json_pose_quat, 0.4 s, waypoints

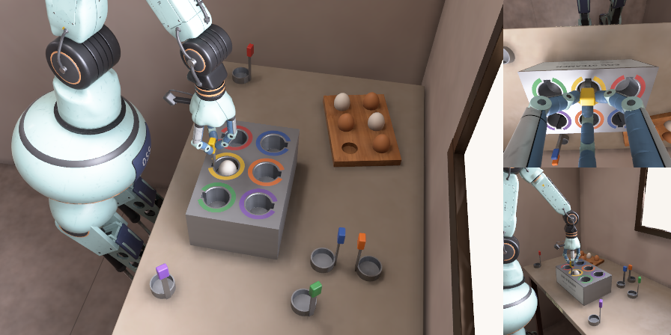R 275 -115 193, 2 0 -100, 61 79 1, 14, tips 0 -19 146, 17 11 146, -4 3 145. Base. Camera 446 -960 1088, -7 66 -75, 99 10 -1
{"arm": {"position": [0.275, -0.115, 0.193], "rotation": [0.007, 0.321, 0.947, 0.005], "gripper": 0.014, "thumb": [0.000, -0.019, 0.146], "index": [0.017, 0.011, 0.146], "middle": [-0.004, 0.003, 0.145]}, "base": [0.000, 0.000, 0.000]}

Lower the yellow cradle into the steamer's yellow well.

{"arm": {"position": [0.279, -0.111, 0.220], "rotation": [0.007, 0.325, 0.946, 0.005], "gripper": 0.067, "thumb": [0.000, -0.043, 0.146], "index": [0.040, 0.023, 0.146], "middle": [-0.036, 0.021, 0.146]}}
